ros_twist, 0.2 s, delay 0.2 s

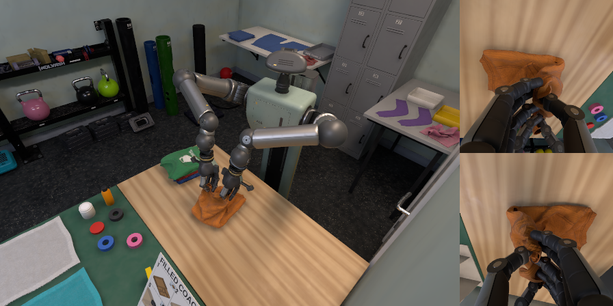R 557 -47 936, 12 16 -98, -99 -3 -13, 1, tips 0 -11 145, 23 0 145, 0 8 148, -23 -4 145. L 547 41 938, 13 -17 -98, 99 4 13, 1, tips 0 10 145, 23 1 144, 0 -9 149, -23 4 145. Base. Camera 1138 464 1824, -62 -43 -66, -60 80 3

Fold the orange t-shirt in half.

right_twist: {linear: {x: 0.003, y: 0.000, z: -0.002}, angular: {x: 0.00, y: 0.00, z: 0.00}}
right_gripper: {position: 0.000}
right_thumb: {thumb_x: 0.000, thumb_y: 0.000, thumb_z: 0.000}
right_index: {index_x: 0.000, index_y: 0.000, index_z: 0.000}
right_middle: {middle_x: 0.000, middle_y: 0.000, middle_z: 0.000}
right_ring: {ring_x: 0.000, ring_y: 0.000, ring_z: 0.000}
left_twist: {linear: {x: 0.003, y: 0.000, z: -0.002}, angular: {x: 0.00, y: 0.00, z: 0.00}}
left_gripper: {position: 0.000}
left_thumb: {thumb_x: 0.000, thumb_y: 0.000, thumb_z: 0.000}
left_index: {index_x: 0.000, index_y: 0.000, index_z: 0.000}
left_middle: {middle_x: 0.000, middle_y: 0.000, middle_z: 0.000}
left_ring: {ring_x: 0.000, ring_y: 0.000, ring_z: 0.000}
cmd_vel: {linear: {x: -0.003, y: 0.000}, angular: {z: 0.00}}
